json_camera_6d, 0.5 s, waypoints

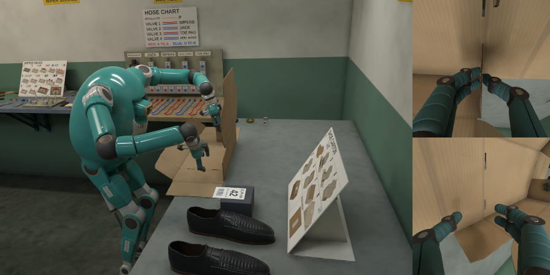R -9 99 1494, 25 50 83, 8 -86 50, 55, tips 0 -42 146, 12 30 147, -12 30 146. L 83 -48 1868, 36 90 26, 22 -36 91, 0, tips 0 8 144, 12 -6 146, -12 -6 145. Base. Camera 735, -6 -93 -37
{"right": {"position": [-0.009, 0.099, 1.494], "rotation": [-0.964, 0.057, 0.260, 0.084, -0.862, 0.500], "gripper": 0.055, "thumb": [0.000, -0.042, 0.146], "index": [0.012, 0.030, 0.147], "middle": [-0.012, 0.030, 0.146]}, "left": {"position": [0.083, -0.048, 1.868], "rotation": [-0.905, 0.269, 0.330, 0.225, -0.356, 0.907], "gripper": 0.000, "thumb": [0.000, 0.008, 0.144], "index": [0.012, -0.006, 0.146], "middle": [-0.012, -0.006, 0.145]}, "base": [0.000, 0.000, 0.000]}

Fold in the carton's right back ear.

{"right": {"position": [0.068, 0.153, 1.411], "rotation": [-0.814, -0.170, 0.555, 0.313, -0.933, 0.174], "gripper": 0.029, "thumb": [0.000, -0.027, 0.146], "index": [0.012, 0.016, 0.147], "middle": [-0.012, 0.016, 0.147]}, "left": {"position": [0.081, -0.038, 1.872], "rotation": [-0.911, 0.250, 0.327, 0.227, -0.360, 0.905], "gripper": 0.000, "thumb": [0.000, -0.012, 0.133], "index": [0.012, 0.012, 0.137], "middle": [-0.012, 0.009, 0.138]}, "base": [0.000, 0.000, 0.000]}
